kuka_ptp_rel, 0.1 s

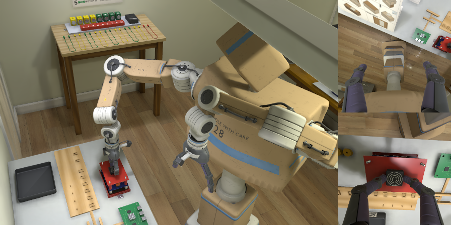R joints 69 73 -105 107 -57 -15 53, 259 -455 915, 0 0 -100, 40 92 0, 34, tips 0 -26 146, 0 25 146. L joints 129 -12 -95 91 -75 37 -74, 284 -21 1233, 0 0 -100, 0 -100 0, 126, tips 0 75 146, 0 -74 147. Torso joints 663. Base. Camera 925 390 2095, -60 -50 -62, -66 75 5

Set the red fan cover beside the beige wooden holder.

R: PTP_REL {A1 1.42, A2 0.95, A3 0.98, A4 1.59, A5 -2.43, A6 0.51, A7 0.98}
R: GRIP(19.0)
